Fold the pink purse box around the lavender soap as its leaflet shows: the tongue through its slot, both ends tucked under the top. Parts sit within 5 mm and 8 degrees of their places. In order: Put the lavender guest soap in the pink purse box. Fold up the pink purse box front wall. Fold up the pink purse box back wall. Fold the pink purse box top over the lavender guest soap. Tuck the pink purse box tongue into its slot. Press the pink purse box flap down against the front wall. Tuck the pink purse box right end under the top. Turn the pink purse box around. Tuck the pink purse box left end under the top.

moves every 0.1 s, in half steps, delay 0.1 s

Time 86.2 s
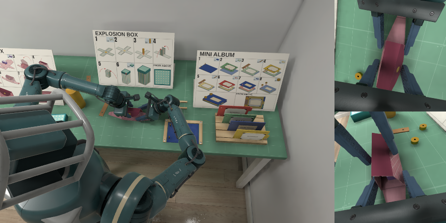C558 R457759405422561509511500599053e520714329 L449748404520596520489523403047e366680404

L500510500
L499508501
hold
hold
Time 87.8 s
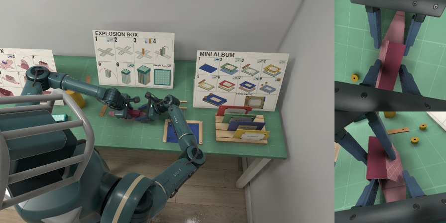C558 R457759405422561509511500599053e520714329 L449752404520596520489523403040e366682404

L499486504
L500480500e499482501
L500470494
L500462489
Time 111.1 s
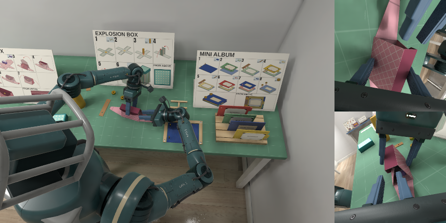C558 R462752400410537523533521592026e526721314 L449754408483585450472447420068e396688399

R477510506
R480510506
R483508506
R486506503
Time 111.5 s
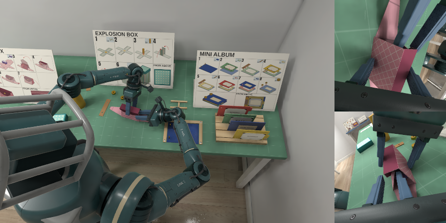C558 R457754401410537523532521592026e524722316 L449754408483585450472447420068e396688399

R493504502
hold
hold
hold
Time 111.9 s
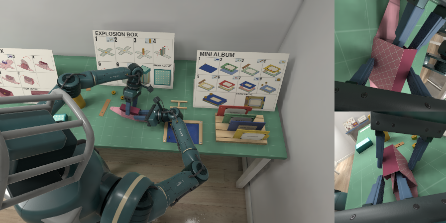C558 R455755402410537523533521592026e523722317 L449754408483585450472447420068e396688399

R500498500500500500492 L499502499500500500495
hold
R500500500500500500492
R500500500500500500492 L500504500499500501490
R500500500500500500494 L500504500499500501490
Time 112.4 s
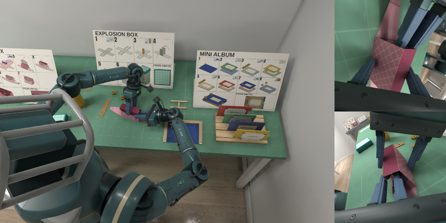C558 R455755402410537523533521592015e523722317 L449754408483585450472447420065e396688399

R500500500500500500496 L500506497500500500506
R500500500500500500497
L499504499
R501502501500500500497 L500500500
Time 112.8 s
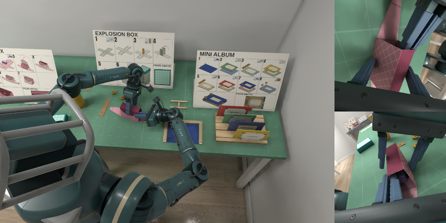C558 R455754401410536523532521592003e523722317 L449754408483585450472447420065e396688399

hold
hold
hold
R501502504
L500500500504500499497
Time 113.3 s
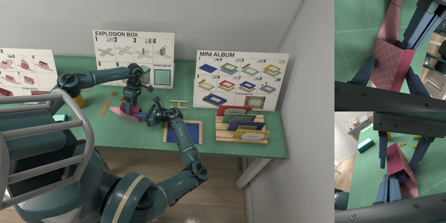C558 R455754401409536522531522592002e523722317 L449754408483585450472447420064e396688399

L500500500513500496500
L500500500520500494500
L499498499525500491497
L500496500529502490500
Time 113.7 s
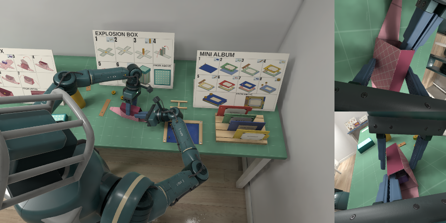C558 R455754401409536522531522592002e523722317 L449754408485589458471455415062e392686401

L500496500531502488497
L500496500531500488500
L500494500531500488497
L501494501529500490500
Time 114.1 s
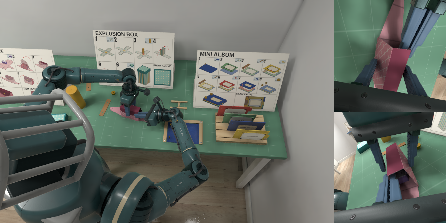C558 R455754401409536522532522592002e523722317 L449753408493598480468478408057e382681403

L500494500525500491497
R500502500 L500496500518502493500
L500498500510502496500
hold
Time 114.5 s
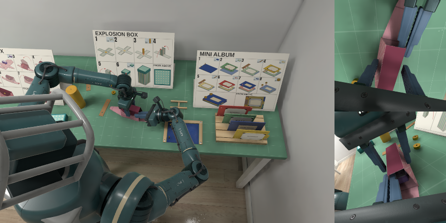C558 R455754401410536523532522592002e523722317 L449752408500600499467499406051e377677404

hold
R500502500500500500511
L500500500500500500497
hold
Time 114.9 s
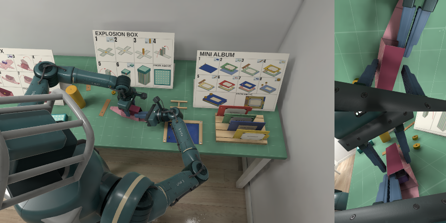C558 R455754401410536523532522592002e523722317 L449752408500600500466500406051e377677404

hold
R501498499
R508496497
R520492497
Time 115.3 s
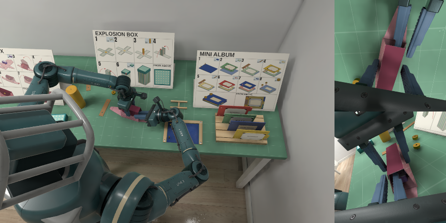C558 R456754401410536523532521592013e523722317 L449752408500600500466500406048e377677404

R531486494503500494500
R538484492505500489500
R539484494510500484500
R538484495511500480500
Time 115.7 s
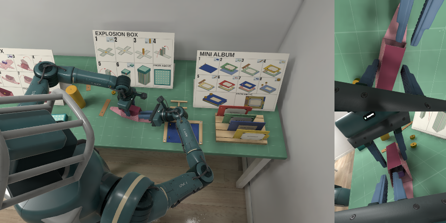C558 R462751400412541524533517593013e527720314 L449752408500600500466500406048e377677404

R525488497508500486500
R510496498504498493500
hold
hold
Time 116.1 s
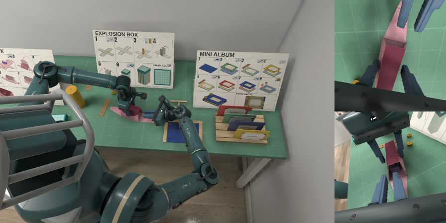C558 R467749399416547526534509594013e531716312 L449752408500600500466500406048e377677404

R494502500496502507509 L499492501
R487504499492502514500 L499482501499500501500
R483508500492502517500 L499472501
R482508502492504517500 L500468500
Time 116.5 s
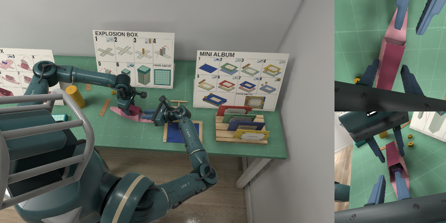C558 R465750399413542525534515593022e530718313 L449750408500600500466500406048e377676404

R479508502493504513500 L499470496
R476508505 L497474492
R475510506499500501500 L497484489
R476510508 L496496487
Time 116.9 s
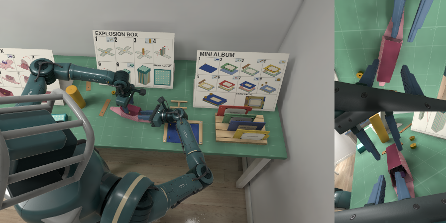C558 R460752400410537525534521592022e527721313 L448744407500600500466500406048e376673404

R477510506 L496502490
R482508505
hold
hold
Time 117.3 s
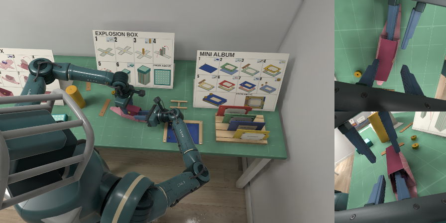C558 R456754401410537525534521592022e524722315 L448744405500600500466500406048e375672404

R500500500
hold
R500500500500500500493
L501500499
L501502499
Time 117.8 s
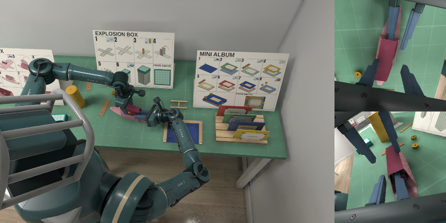C558 R456754401410537525534521592015e524722315 L448744405500600500466499406048e375672404

R500500500500500500494
L500502500
R500500500500500500497 L500502500
L500504500
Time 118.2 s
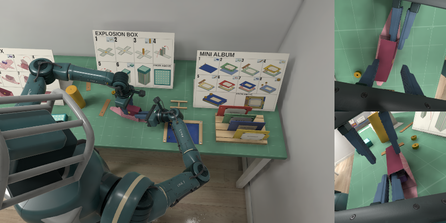C558 R456754401410537525534521592004e524722315 L448744405500600500466499406048e375672404

R500502500500500500497
L499502499
L500502497
R500502500500500500504
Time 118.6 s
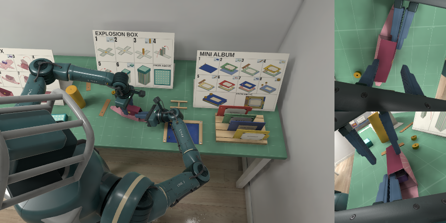C558 R456754401410537525534521592002e524722316 L448744405500600500466500406048e375673404

L500502500500500500500
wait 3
R500502500501500499500
L500504497
R500500500503500500500
R500500500504500499500 L500506497
